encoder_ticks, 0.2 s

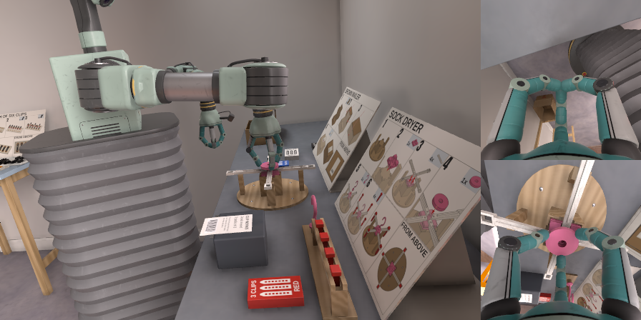R joints 84 32 -93 110 -130 104 -97, 455 -118 108, 0 0 -100, 79 -61 0, 50, tips 0 -30 147, 29 17 146, -30 18 146. L joints 87 46 -100 136 -131 100 -39, 347 180 108, 0 0 -100, -16 -99 0, 0, tips 0 8 133, 7 -3 133, -7 -3 134. Torso joints 380. Base. Camera 138 -1005 431, 24 92 -31, 95 -29 -12
3007,2409,988,3297,573,3228,948,50,0,-30,147,29,17,146,-30,18,146,3036,2566,915,3592,554,3186,1605,0,0,8,133,7,-3,133,-7,-3,134,380,0,0,2048

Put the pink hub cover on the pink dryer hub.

3004,2409,987,3296,570,3226,949,35,0,-24,145,22,13,145,-23,14,144,3036,2566,915,3592,555,3186,1605,0,0,5,131,2,-1,130,-2,-2,131,380,0,0,2048
